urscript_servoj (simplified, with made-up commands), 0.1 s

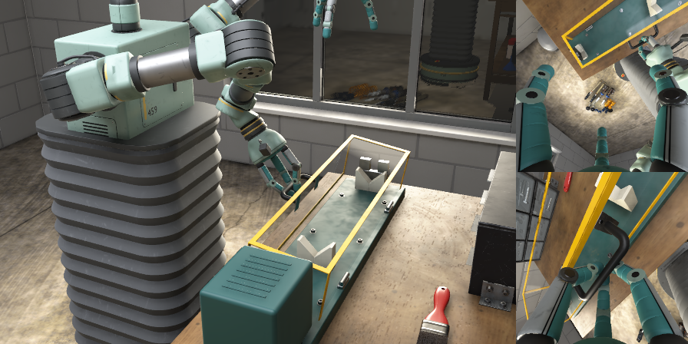R joints 107 -13 -120 123 -151 98 114, 399 75 1046, 61 -1 -79, -79 0 -61, 4, tips 0 -6 147, 8 9 149, -8 9 149. L joints 140 44 -108 92 -105 135 -93, 428 278 1383, 0 0 -100, 0 -100 0, 142, tips 0 82 147, 71 -41 147, -71 -41 147. Torso joints 492. Camera 890 -1080 1650, -41 81 -41, 90 44 -2
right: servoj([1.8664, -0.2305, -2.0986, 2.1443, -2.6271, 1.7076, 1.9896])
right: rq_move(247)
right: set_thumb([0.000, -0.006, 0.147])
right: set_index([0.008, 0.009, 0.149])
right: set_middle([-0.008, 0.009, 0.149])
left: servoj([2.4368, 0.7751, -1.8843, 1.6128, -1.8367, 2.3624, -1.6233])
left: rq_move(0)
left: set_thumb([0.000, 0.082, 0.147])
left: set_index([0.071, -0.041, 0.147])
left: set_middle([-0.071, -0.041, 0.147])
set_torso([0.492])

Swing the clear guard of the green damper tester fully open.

right: servoj([1.9285, -0.1080, -2.0034, 2.0612, -2.4690, 1.6080, 1.7955])
right: rq_move(255)
right: set_thumb([0.000, 0.004, 0.140])
right: set_index([-0.012, -0.007, 0.135])
right: set_middle([0.012, -0.007, 0.135])
left: servoj([2.4334, 0.7728, -1.8856, 1.6081, -1.8372, 2.3605, -1.6256])
